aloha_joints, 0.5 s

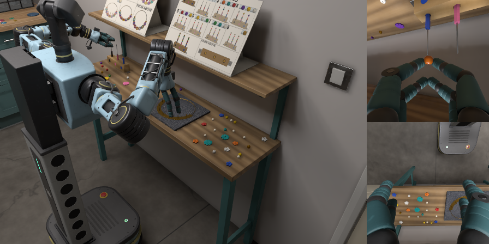R joints 66 110 -29 136 124 -109 -54, 250 -350 1072, 0 0 -100, 0 100 0, 112, tips 19 -66 131, 19 66 131, -19 66 131, -19 -66 131. L joints 67 98 -74 91 -35 36 28, 535 497 995, 81 -36 -47, 41 91 0, 9, tips 19 14 131, 19 -12 131, -19 -7 128, -19 7 129. Torso joints 636. Base. Camera -366 -1136 1706, 55 60 -58, 74 -67 1
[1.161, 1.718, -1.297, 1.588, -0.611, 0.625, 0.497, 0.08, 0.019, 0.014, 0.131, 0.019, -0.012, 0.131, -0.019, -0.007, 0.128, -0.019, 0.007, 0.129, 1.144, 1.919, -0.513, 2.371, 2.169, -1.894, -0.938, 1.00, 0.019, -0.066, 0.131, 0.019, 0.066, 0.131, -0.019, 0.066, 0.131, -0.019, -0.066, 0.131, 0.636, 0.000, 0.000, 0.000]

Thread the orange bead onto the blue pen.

[1.173, 1.465, -1.205, 1.342, -0.791, 0.687, 0.606, 0.00, 0.019, 0.008, 0.129, 0.019, -0.003, 0.127, -0.019, -0.005, 0.127, -0.019, 0.004, 0.128, 1.148, 1.925, -0.514, 2.374, 2.173, -1.893, -0.940, 1.00, 0.019, -0.066, 0.131, 0.019, 0.066, 0.131, -0.019, 0.066, 0.131, -0.019, -0.066, 0.131, 0.636, 0.000, 0.000, 0.000]
